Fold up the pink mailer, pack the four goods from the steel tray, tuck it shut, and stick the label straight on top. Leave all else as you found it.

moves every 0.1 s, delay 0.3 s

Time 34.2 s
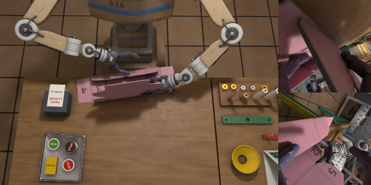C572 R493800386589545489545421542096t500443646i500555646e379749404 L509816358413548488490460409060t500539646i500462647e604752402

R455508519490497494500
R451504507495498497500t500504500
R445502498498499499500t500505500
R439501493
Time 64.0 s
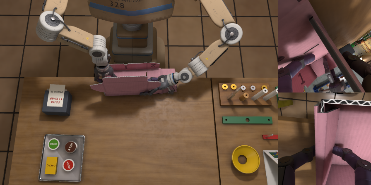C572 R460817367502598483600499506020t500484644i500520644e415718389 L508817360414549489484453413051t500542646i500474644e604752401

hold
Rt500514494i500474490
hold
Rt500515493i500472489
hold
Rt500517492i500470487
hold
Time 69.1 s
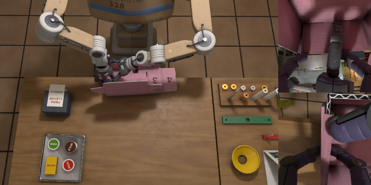C572 R459818367501598482600500506002t500490643i500509642e416718389 L462802374421561494506498400065t500540646i500459647e571745387

R500503501 L501510501
R500503501 L502512501
R500504501 L502513501
L502513501500500497500
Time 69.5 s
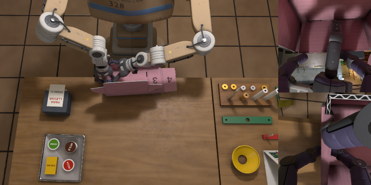C572 R459818367501598482600500506002t500490643i500509642e416718389 L461802373419559495506500400064t500540646i500460646e571747387

hold
L502513501
hold
Lt500501500
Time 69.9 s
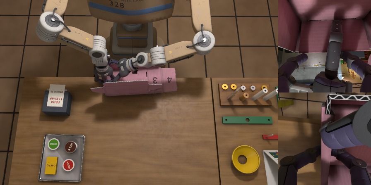C572 R459818367501598482600500505002t500490642i500510642e416718389 L461802373419558495506500400064t500540646i500460646e571748388

Li500501502
L502512501t500504500i500498502
L503506501t500505501i500497502
L503500501
L503493501t500505500i500495501
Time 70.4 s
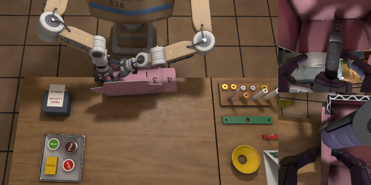C572 R459818367501598482600500505002t500490642i500510642e416718389 L461802373419558495506500400064t500540646i500460646e571748388

L506488502t500504500
L520486503t500500499
L536489505t500498500i500500499e535489505
L547493505i500501499e545490510
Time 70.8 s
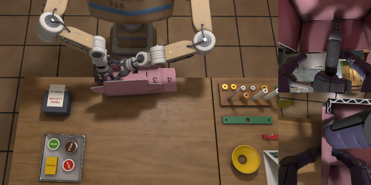C572 R459818367501598483600500506002t500491642i500510642e416718389 L462800373420560495506500400073t500546646i500456648e572745387

L555497504
L562500502
L566502500500500501500
L568504499
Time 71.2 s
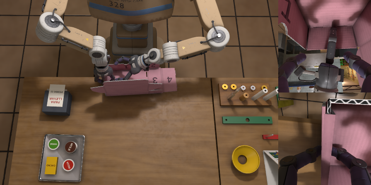C572 R459818367501598482600500506002t500490642i500510642e416718389 L482797375420560494507499400071t500544646i500457647e590741392

L565505499500501501500
L560507499e535494532
L552511499e525495526
L544518498
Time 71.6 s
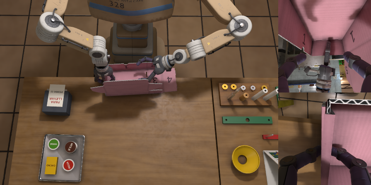C572 R459818367501598482600500506002t500490642i500510642e415718389 L510798375419559494507499400070t500544646i500457647e613741406

L538525498501500499500
L532527499
L524524500500500498500
L513514500
